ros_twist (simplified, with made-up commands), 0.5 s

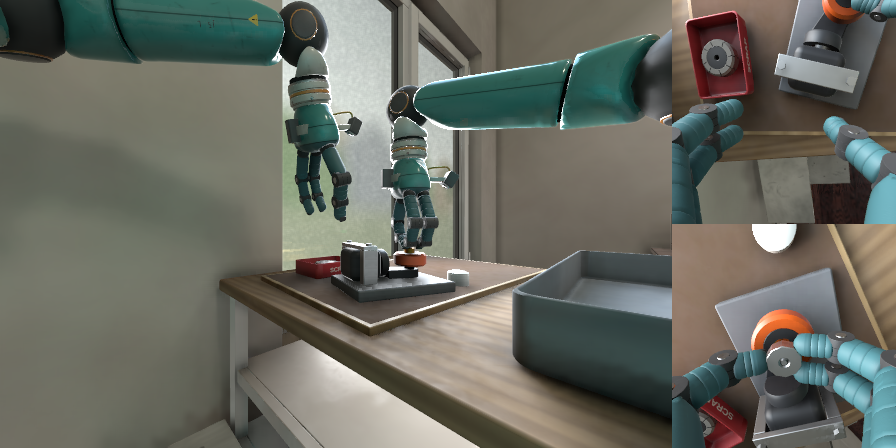R 616 -49 72, 0 -1 -100, -97 -23 0, 16, tips 0 -19 129, 12 15 130, -12 14 130. L 574 84 141, 29 -9 -95, -77 -61 -17, 64, tips 0 41 146, 12 -40 146, -12 -41 147. Base. Head 8 0. Camera 173 13 115, 99 14 0, 14 -99 0

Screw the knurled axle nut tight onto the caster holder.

right_twist: {linear: {x: 0.000, y: -0.003, z: -0.001}, angular: {x: 0.00, y: -0.01, z: -2.11}}
right_gripper: {position: 0.000}
right_thumb: {thumb_x: 0.000, thumb_y: 0.005, thumb_z: -0.001}
right_index: {index_x: 0.000, index_y: -0.003, index_z: -0.001}
right_middle: {middle_x: 0.000, middle_y: -0.007, middle_z: -0.002}
left_twist: {linear: {x: 0.000, y: 0.000, z: 0.000}, angular: {x: 0.00, y: 0.00, z: 0.00}}
left_gripper: {position: 0.064}
left_thumb: {thumb_x: 0.000, thumb_y: 0.000, thumb_z: 0.000}
left_index: {index_x: 0.000, index_y: 0.000, index_z: 0.000}
left_middle: {middle_x: 0.000, middle_y: 0.000, middle_z: 0.000}
cmd_vel: {linear: {x: 0.000, y: 0.000}, angular: {z: 0.000}}
head: {pan: 0.00, tilt: 0.00}
